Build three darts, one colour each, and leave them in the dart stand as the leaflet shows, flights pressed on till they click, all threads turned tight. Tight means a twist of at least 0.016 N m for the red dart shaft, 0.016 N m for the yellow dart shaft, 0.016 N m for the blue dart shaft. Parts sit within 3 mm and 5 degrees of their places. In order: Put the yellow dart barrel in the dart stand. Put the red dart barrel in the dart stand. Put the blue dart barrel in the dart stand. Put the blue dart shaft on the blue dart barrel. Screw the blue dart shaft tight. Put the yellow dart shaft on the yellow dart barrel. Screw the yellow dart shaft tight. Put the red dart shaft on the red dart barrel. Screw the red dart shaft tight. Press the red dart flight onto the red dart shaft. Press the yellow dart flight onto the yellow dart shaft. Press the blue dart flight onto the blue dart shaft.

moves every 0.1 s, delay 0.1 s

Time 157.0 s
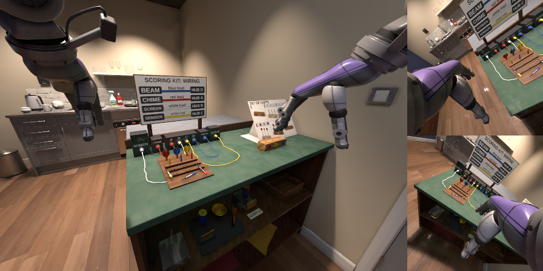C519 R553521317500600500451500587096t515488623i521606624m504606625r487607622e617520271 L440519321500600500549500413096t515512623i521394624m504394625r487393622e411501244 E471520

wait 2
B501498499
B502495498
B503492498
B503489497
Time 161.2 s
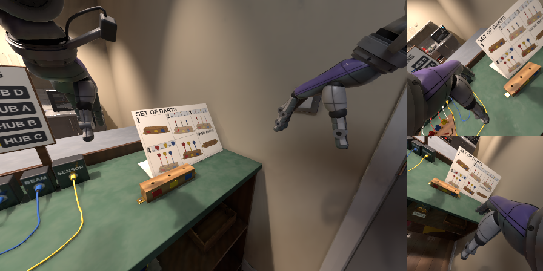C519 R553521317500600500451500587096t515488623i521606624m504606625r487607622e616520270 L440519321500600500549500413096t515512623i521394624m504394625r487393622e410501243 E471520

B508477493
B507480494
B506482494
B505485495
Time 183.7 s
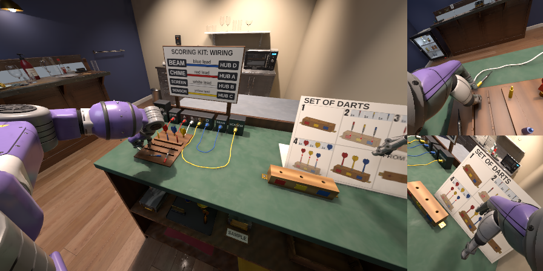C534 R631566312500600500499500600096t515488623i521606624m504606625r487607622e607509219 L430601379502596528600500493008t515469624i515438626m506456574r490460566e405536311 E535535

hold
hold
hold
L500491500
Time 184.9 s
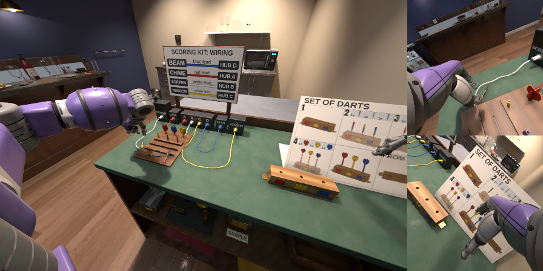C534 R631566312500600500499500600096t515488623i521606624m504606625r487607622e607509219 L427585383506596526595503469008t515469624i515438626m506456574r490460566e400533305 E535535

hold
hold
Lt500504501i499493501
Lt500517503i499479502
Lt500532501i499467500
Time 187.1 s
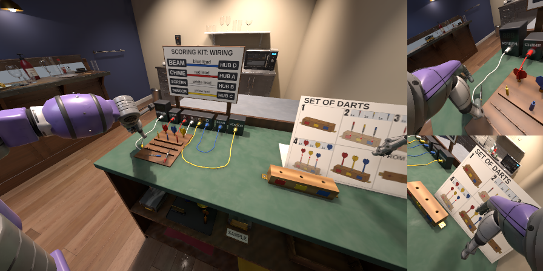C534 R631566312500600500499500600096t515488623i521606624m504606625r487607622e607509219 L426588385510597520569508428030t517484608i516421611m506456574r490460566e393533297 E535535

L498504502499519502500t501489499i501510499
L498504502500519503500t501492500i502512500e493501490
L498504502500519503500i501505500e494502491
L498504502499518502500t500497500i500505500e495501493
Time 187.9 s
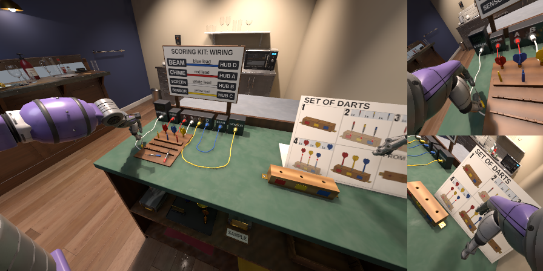C534 R631565312500600500499500600096t515488623i521606624m504606625r487607622e607509219 L424591386511599512520509402011t517473606i518438607m506456573r490460566e389532291 E535535

L499504502500518502500t501496499i501503499m500500499r500500499
L499504502499519502500t500499500i500499500m500500501r500501500
L498504502499519503500t501498500i500499500
L498504502499519503500m500500501r500500501
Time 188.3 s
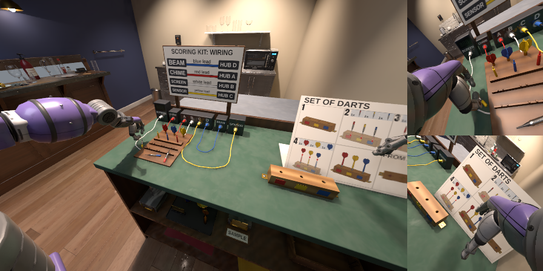C534 R631565312500600500499500600096t515488623i521606624m504606625r487607622e607509219 L424593387510599508492509401007t517469606i518438607m506457574r490460565e389532291 E535535

L499504502499519503500
L499504503500519503500
L499504503500519503500
L499505502499519502500
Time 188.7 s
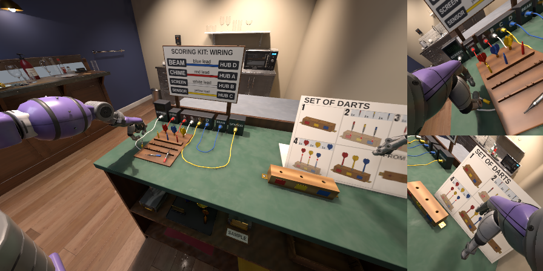C534 R631565312500600500499500600096t515488623i521606624m504606625r487607622e607509219 L423595388507600505465507406007t518469606i518437607m506456574r490460566e391533293 E535535

L499505502499519502500
L498504502500518503500
L499504502500519503500
L499504502499519503500
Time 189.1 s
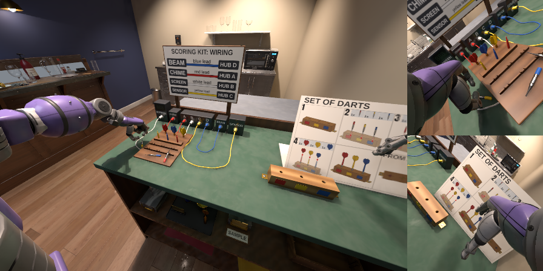C534 R631565312500600500499500600096t515488623i521606624m504606625r487607622e607509219 L422597389505600502441504419007t518469606i518437607m506456574r490460566e394534298 E535535

L499504502499519503500
L499504502499519503500
L499504502499517503500
L500503501500511502500
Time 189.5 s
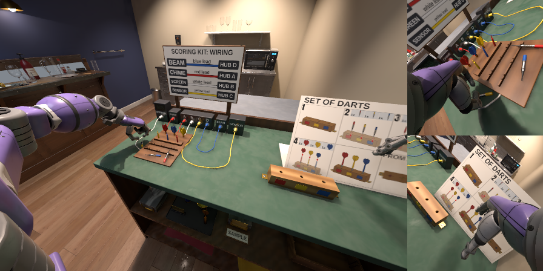C534 R631565312500600500499500600096t515488623i521606624m504606625r487607622e607509219 L422599389501600500421501438007t518469606i518437607m506456574r490460566e399535305 E535535

L500501501
hold
hold
L499509500
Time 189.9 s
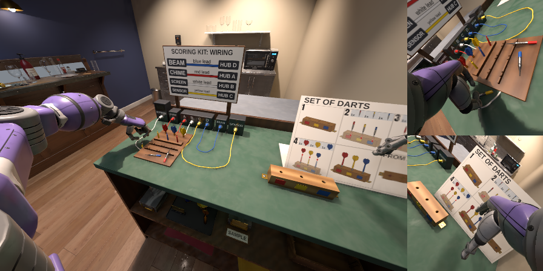C534 R631565312500600500499500600096t515488623i521606624m504606625r487607622e607509219 L421599390500600500417500444007t518469606i518437607m506456574r490460566e402535308 E535535

L498518499500501500500
L498519499
L499514500
L500510500
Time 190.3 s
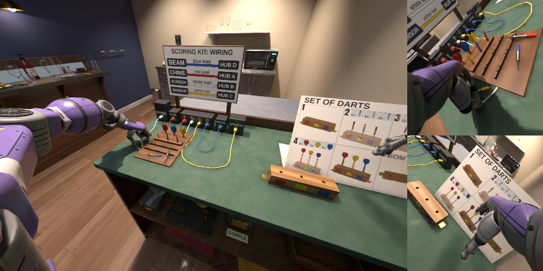C534 R631565312500600500499500600096t515488623i521606624m504606625r487607622e607509219 L421605389500600500417500444007t518469606i518437608m506456574r490460566e403537308 E535535

L500508500
L500505500e502498502
hold
hold
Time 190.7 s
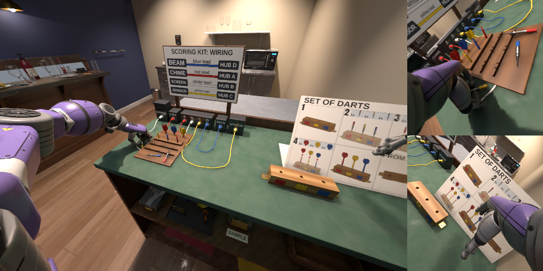C534 R631565312500600500499500600096t515488623i521606624m504606625r487607622e607509219 L421608390500600500417500444007t518469606i518437607m506456574r490460566e404538310 E535535

hold
Lt500498500i500502501
L500501500t499495500i500504501
hold
Li500505500
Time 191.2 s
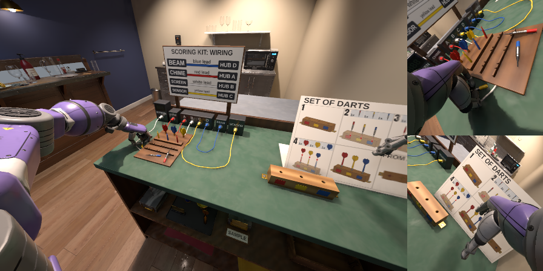C534 R631565312500600500499500600096t515488623i521606624m504606625r487607622e606509219 L421608390500600500417500444002t518466606i518440608m506457574r490460566e405537310 E535535

Li500505500
L499501500t500499500
Lt500501500i500499500
Li500501499r500500499
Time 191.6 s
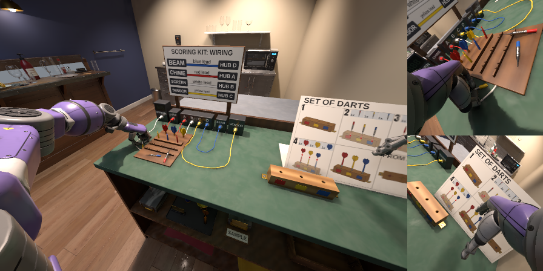C534 R631565312500600500499500600096t515488623i521606624m504606625r487607622e607509219 L421608390500600500417500444000t517464606i519443608m506457574r490460566e405537310 E535535

Lt501498498i501503498m500500497r500500497
L500500500t501497498i501505498
Lt501496498m500500497r500500497
Li500504499m500500497r500500497
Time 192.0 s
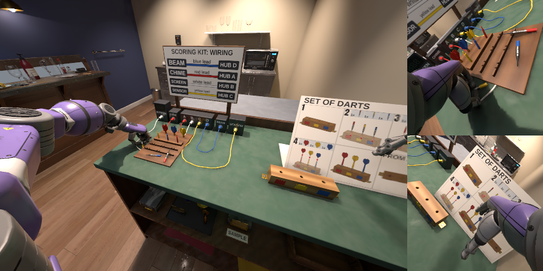C534 R631565312500600500499500600096t515488623i521606624m504606625r487607622e607509219 L421608390500600500417500444000t518464605i519445607m506456571r490460563e405537310 E535535

Lm500500497
Lt500496498i501504498m500500497r500500497
Li501505498m500500497
L500499500m500500497r500499497
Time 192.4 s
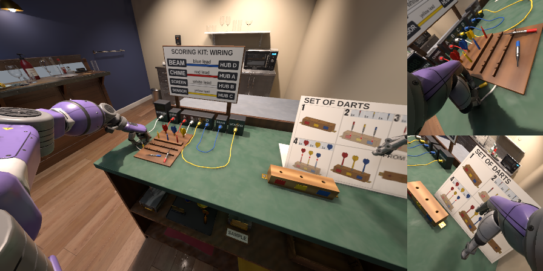C534 R631565312500600500499500600096t515488623i521606624m504606625r487607622e607509219 L421608390500600500417500444000t518463605i519445607m506456568r490460560e405537310 E535535

L500496500
L500492500t500496499i501505497m500500497r500499498
L500487500
L500483500
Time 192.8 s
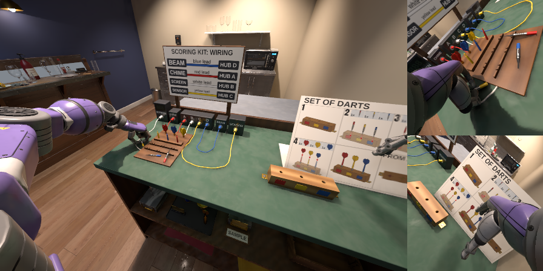C534 R631565312500600500499500600096t515488623i521606624m504606625r487607622e607509219 L421606390500600500417500444000t518463605i519445608m506456564r490459557e404537309 E535535

L500487500t500495499m500499499r500499499
hold
hold
hold
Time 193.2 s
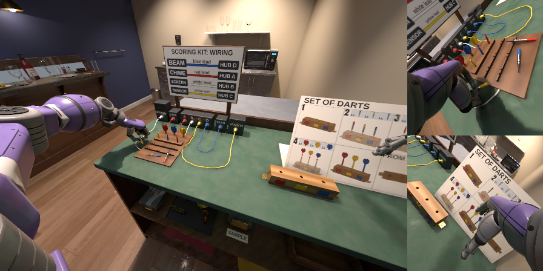C534 R631565312500600500499500600096t515488623i521606624m504606625r487607622e607509219 L421601390500600500417500444000t518463606i519445608m506455563r490458556e403536308 E535535

R500488500 L500486500
R500475500 L500470500
R500468500 L499458500
R500471500 L500454500
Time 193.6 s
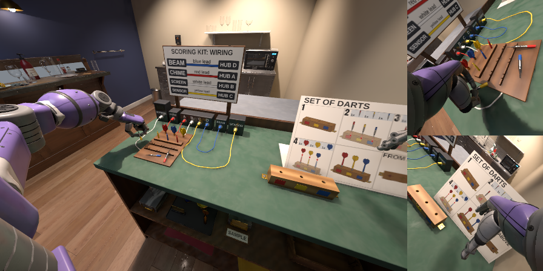C534 R631559312500600500499500600096t515488623i521606624m504606625r487607622e606507219 L421593390500600500417500444000t518463606i519445608m506455563r490457556e402534307 E535535

R500481500 L500451500
L500453500
R500500500 L500451500
L501452500
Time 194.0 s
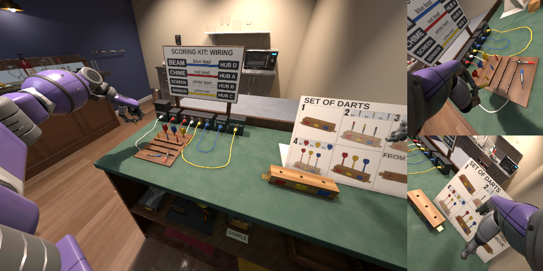C534 R631552312500600500499500600096t515488623i521606624m504606625r487607622e605504219 L421573390500600500417500444000t518463606i519445608m506455563r490457556e401531306 E535535

L500452500t500496498i501506496r500499500
L500454500
L500472500
hold
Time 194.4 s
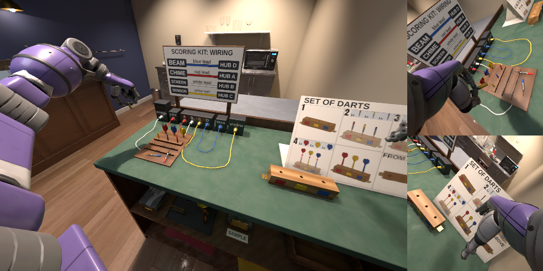C534 R630553312500600500499500600096t515488623i521606624m504606625r487607622e605504219 L421553390500600500417501444000t518463606i519445608m506455563r490457556e404527309 E535535

hold
hold
hold
R489500487500502500500
R478500475500505500500
